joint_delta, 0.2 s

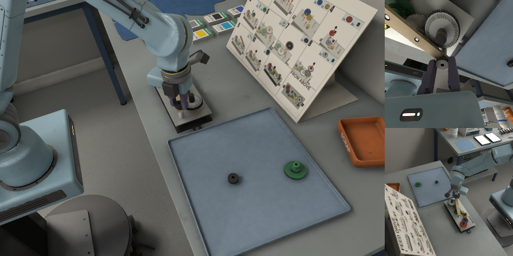R joints -9 28 -32 107 4 58 92, 518 -123 84, 1 0 -100, 64 -77 0, 24. Torso joints 405. Base. Camera 396 -674 589, 16 67 -73, 92 -36 -12

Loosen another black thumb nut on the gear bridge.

R553486582497448488260492 B500500500
